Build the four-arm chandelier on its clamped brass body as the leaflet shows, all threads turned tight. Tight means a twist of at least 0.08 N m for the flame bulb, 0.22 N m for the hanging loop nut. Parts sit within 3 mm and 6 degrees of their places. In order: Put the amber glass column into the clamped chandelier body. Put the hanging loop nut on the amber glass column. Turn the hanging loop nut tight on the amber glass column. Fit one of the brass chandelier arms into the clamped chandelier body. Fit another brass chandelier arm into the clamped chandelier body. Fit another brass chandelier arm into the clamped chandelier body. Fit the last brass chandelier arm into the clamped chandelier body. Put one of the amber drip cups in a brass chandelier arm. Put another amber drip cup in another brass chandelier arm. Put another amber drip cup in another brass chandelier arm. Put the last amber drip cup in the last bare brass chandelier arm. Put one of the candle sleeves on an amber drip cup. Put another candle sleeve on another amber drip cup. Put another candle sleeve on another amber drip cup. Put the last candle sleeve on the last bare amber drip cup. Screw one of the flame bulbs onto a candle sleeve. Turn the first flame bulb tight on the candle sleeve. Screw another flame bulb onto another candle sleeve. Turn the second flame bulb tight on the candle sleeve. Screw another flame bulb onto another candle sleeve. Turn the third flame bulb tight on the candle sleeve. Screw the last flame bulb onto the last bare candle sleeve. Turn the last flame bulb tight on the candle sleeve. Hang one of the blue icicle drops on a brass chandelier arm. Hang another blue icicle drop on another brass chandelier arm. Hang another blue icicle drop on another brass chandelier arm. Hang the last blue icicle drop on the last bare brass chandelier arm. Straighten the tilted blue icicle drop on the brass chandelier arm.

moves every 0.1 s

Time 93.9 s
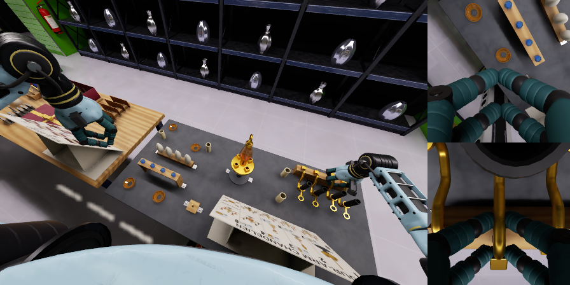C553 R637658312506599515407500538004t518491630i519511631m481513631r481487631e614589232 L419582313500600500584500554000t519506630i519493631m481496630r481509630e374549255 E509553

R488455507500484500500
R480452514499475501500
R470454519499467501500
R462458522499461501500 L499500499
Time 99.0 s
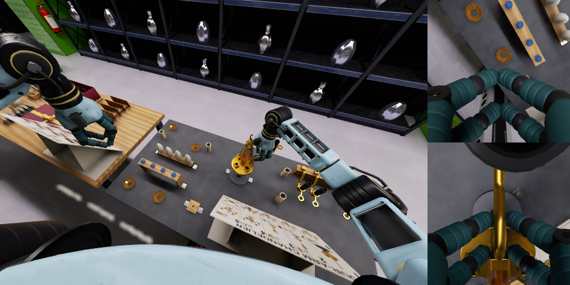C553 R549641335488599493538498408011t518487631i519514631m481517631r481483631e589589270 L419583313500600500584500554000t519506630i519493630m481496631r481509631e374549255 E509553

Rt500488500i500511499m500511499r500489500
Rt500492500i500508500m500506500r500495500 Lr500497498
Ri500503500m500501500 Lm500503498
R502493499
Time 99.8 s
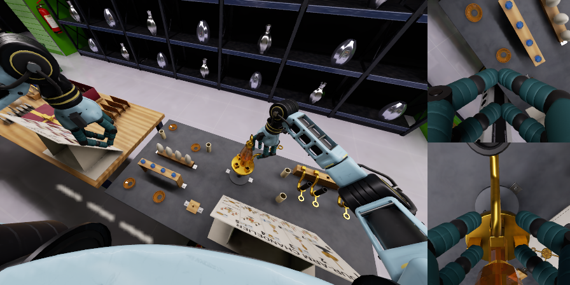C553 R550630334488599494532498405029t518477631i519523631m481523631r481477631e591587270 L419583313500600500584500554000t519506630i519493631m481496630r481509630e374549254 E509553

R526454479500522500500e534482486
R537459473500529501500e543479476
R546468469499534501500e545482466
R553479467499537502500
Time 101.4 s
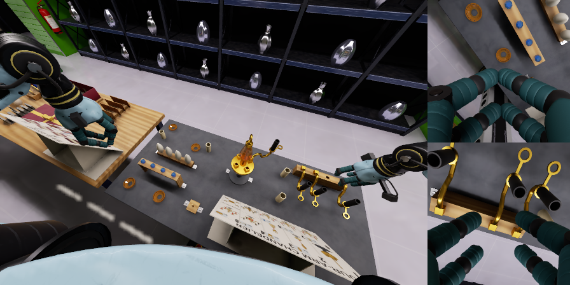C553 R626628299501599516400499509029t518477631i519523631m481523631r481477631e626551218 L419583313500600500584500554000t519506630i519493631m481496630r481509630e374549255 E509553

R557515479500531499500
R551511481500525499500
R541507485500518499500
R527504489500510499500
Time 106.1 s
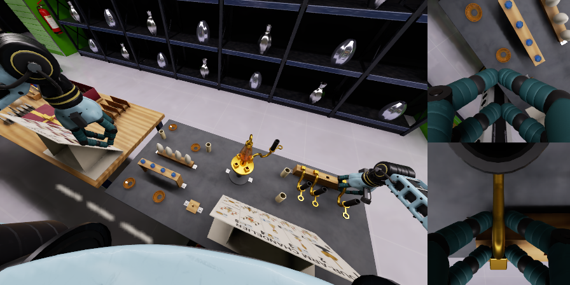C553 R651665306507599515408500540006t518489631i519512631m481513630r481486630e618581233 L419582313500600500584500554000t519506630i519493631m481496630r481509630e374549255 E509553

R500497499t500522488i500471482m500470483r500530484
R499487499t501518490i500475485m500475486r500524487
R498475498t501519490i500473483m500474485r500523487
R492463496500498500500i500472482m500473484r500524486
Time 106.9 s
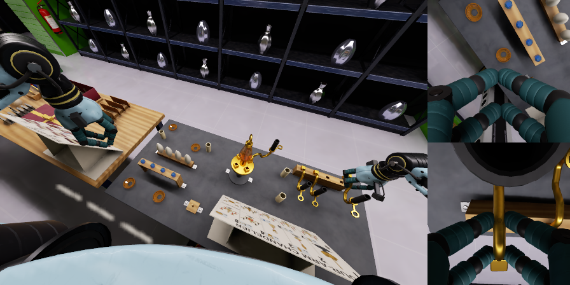C553 R640643304506599515406501533004t518490630i519511630m481511630r481489629e624568224 L419582313500600500584500554000t519506630i519493631m481496630r481509630e374549255 E509553

R448459492498487502500
R443465494498486502500
R440471496498486501500
R437479499498485501500
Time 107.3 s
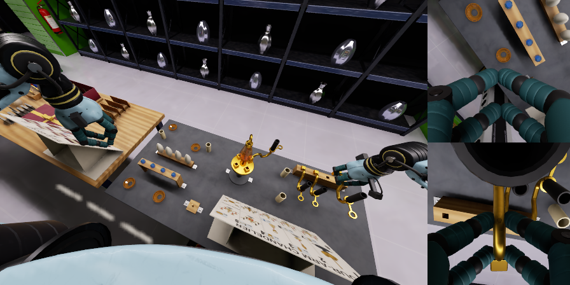C553 R620631302504599515401501517004t518490630i519511630m481511630r481489629e626558220 L419583313500600500584500554000t519506630i519493631m481496630r481509630e374549255 E509553

R436486501499485501500
R435493504499484502500
R434498505499484501500
R434502507499484501500
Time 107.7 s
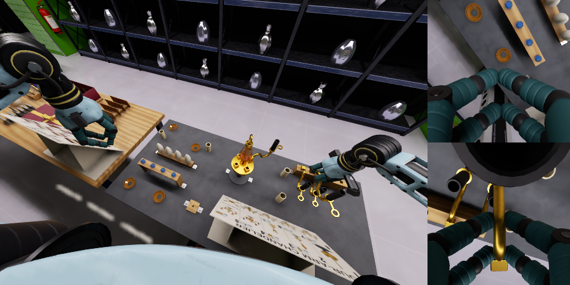C553 R597629304500599514400501497004t518490630i519511630m481511630r481489629e625566224 L419582313500600500584500554000t519506630i519493631m481496630r481509630e374549255 E509553

R434505508499485501500
R435506509499485501500
R435506510499486500500
R435506509499486500500
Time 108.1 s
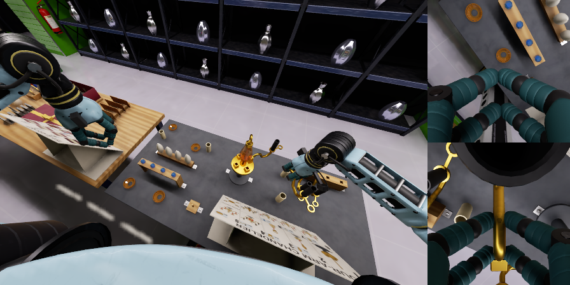C553 R574631308498599512402500479004t518490630i519511630m481511630r481489629e618581235 L419582313500600500584500554000t519506630i519493631m481496630r481509630e374549255 E509553

R435505509499487500500
R437503509499489501500
R441501508500491501500
R451499506500493500500
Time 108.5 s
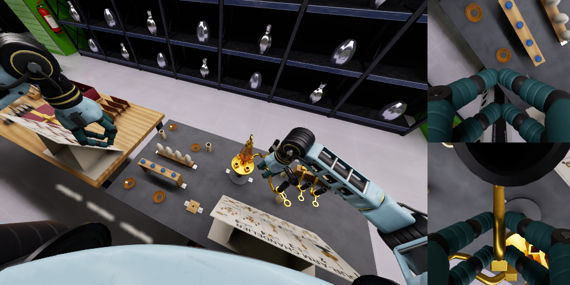C553 R551633311496599511406500466004t518490630i519511630m481511630r481489629e607591249 L419583313500600500584500554000t519506630i519493631m481496630r481509630e374549255 E509553

R465498504i500471482r500524487
R480498502500498500500
hold
hold
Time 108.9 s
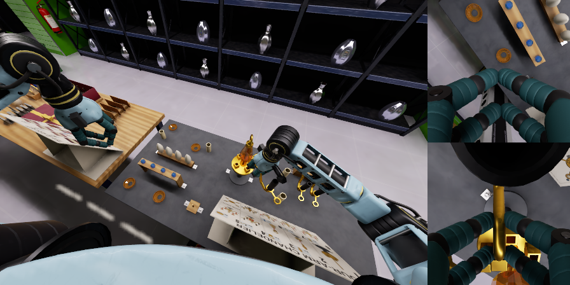C553 R544632312496599510407500464004t518490630i519511630m481511630r481489629e601593255 L419583313500600500584500554000t519506630i519493631m481496630r481509630e374549255 E509553

hold
hold
hold
hold
R496500499500499501500
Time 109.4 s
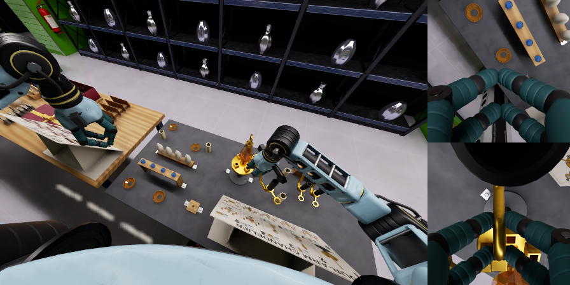C553 R544632313496599511407500464004t518490630i519511630m481511630r481489629e601593255 L419583313500600500584500554000t519506630i519493631m481496630r481509630e374549255 E509553

R492501499
R489503499500499501500
R490504499500499501500
R493505499
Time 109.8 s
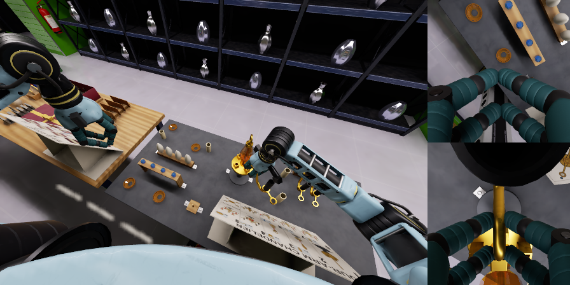C553 R540634313494599510407499462004t518490630i519511630m481511630r481489629e599594256 L419583313500600500584500554000t519506630i519493631m481496630r481509630e374549255 E509553

R497505499
R500505499i500470481m500474485 Lr500496499
R501505499
hold
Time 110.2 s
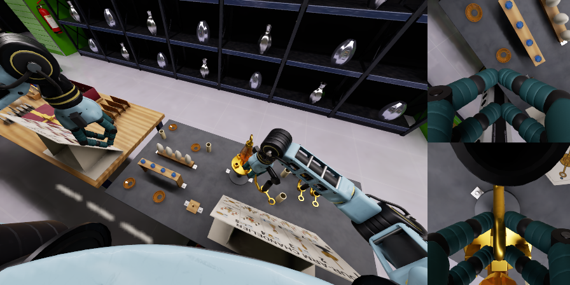C553 R540636313494599510407499462004t518490630i519511630m481511630r481489629e598595255 L419583313500600500584500554000t519506630i519493631m481496630r481509631e374549255 E509553

hold
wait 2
R500505499
R500511500
R500512500
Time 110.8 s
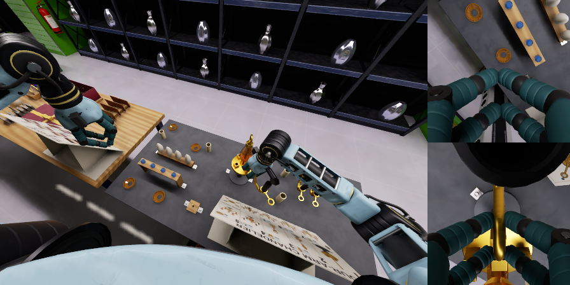C553 R540638313494599510407499462004t518490630i519511630m481511630r481489629e598596255 L419583313500600500584500554000t519506630i519493631m481495630r481508631e374549255 E509553

R500509499
R500505499
hold
hold
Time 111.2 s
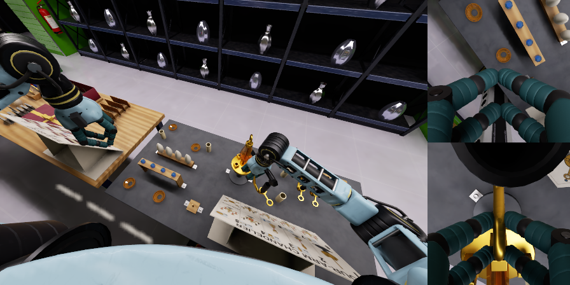C553 R540640313494599511407499462004t518490630i519511630m481511630r481489629e598596255 L419583313500600500584500554000t519506630i519493631m481495630r481508631e374549255 E509553

Rt500514494i500477487m500480490r500518491
Rt500505498i500492496m500493497r500506497
Rt500499500i500501500m500501500r500499500
Rt500497500i500503500m500503500r500497500
Rt500495500i500505500m500505500r500495500
Rt501488500i500511500m500512500r500488501
Ri500509500m500513500r500487501
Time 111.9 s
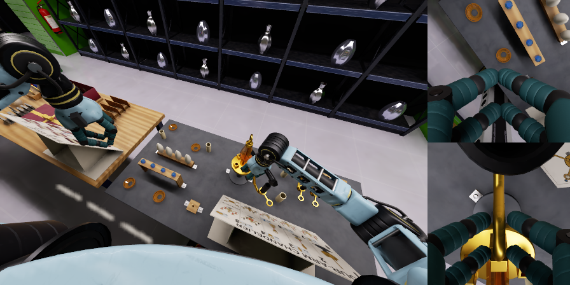C553 R540640313494599510407498462017t518483631i519517630m481517630r481483630e598596255 L419583313500600500584500554000t519506630i519493631m481495630r481508631e374549255 E509553

Rt501494500m500508500r500491501
R501497498m500502501r500498501
R501488498i500501501m500499501
R502475498
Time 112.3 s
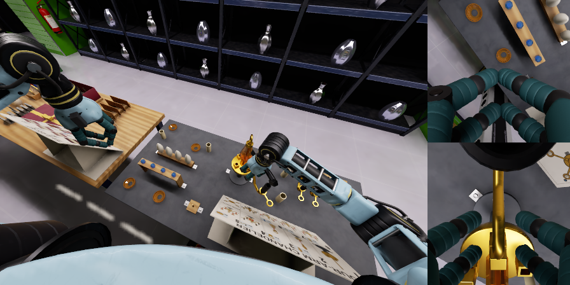C553 R540639313494599510408499462030t519477631i519523631m481524631r481476631e598596255 L419583313500600500584500554000t519506630i519493631m481495630r481508631e374549255 E509553

R504462498
R509453497r500501500e509482511
R520450494e523469508
R533450489499500499500e532460501
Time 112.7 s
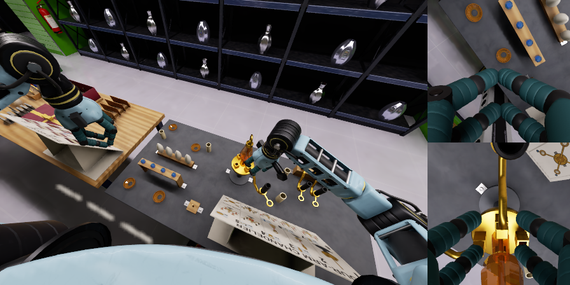C553 R543624312494599511407499462030t519477631i519523631m481523631r481477631e602590257 L419583313500600500584500554000t519506630i519493631m481495630r481508631e374549255 E509553

R545456484e540455487
R552463480498500499500e540458475
R556470477
R557474475497500499500
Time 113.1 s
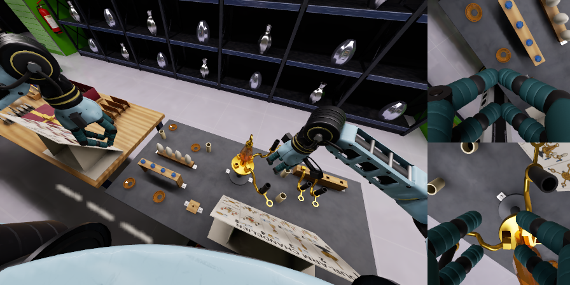C553 R559610306495599510407499462030t519477631i519523631m481523631r481477631e616575250 L419583313500600500584500554000t519506630i519493631m481495630r481508631e374549255 E509553

R558478473
R558480472497500499500 Lr500497499
R558482471
R558483470497500499500
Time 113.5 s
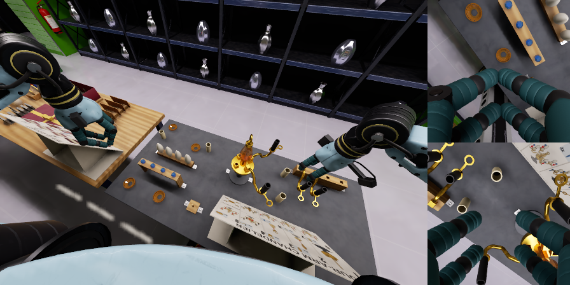C553 R580603296496600508407499462030t519477631i519523631m481523631r481477631e625561230 L419583313500600500584500554000t519506630i519493631m481495630r481509631e374549255 E509553

R558484469
R558484469498500498500
R557485468498500498500
R557485468
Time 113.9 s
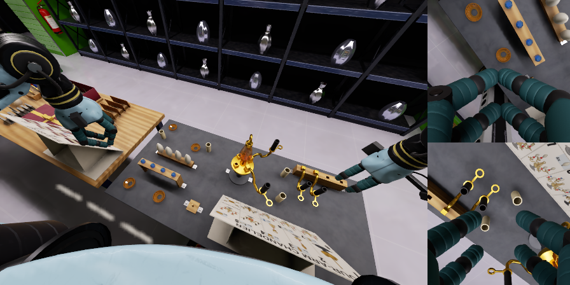C553 R600598286497600505407499462030t519477631i519523631m481523631r481477631e624539210 L419583313500600500584500554000t519506630i519493631m481495630r481509631e374549255 E509553

R556485468498500499500
R557486467498500499500
R556487467498500499500
R556487466498500498500
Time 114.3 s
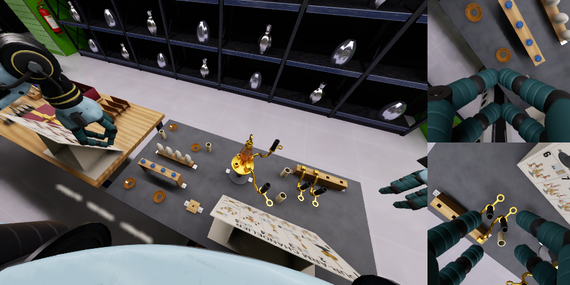C553 R621593274498600503408499462030t519477631i519523631m481523631r481477631e617528197 L419583314500600500584500554000t519506630i519493631m481495630r481509631e374549255 E509553

R556487466498500498500
R556487466498500498500e491496486
R555487466e494499490
R553488467498500499500e497501494
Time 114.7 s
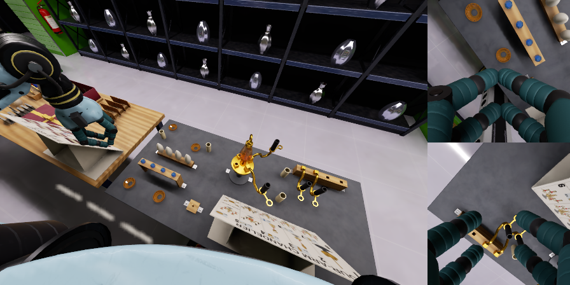C553 R641588263499600502408500462030t519477631i519523631m481523631r481477631e613525191 L419583314500600500584500554000t519506630i519493631m481495630r481509631e374549255 E509553

R545490472498500499500
R534492479
R520495488
hold
